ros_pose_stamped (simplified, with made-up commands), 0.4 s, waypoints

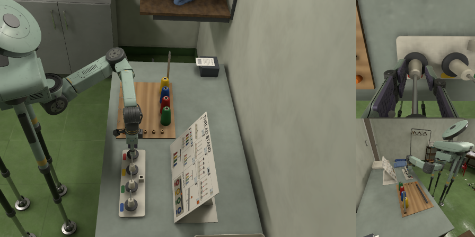R 518 -292 874, 0 0 -100, -35 -94 0, 36. Base. Camera 230 -1210 2187, 33 58 -74, 91 -41 8
pose: {position: {x: 0.5178, y: -0.2917, z: 0.8743}, orientation: {x: 0.984, y: -0.178, z: -0.001, w: 0.001}}
gripper: {position: 0.0358}
base: {forward: 0.0000, left: 0.0000, turn_left: 0.000}

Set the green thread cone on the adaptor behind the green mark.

pose: {position: {x: 0.5211, y: -0.2900, z: 0.9600}, orientation: {x: 0.984, y: -0.178, z: -0.001, w: 0.001}}
base: {forward: -0.0001, left: 0.0001, turn_left: 0.000}
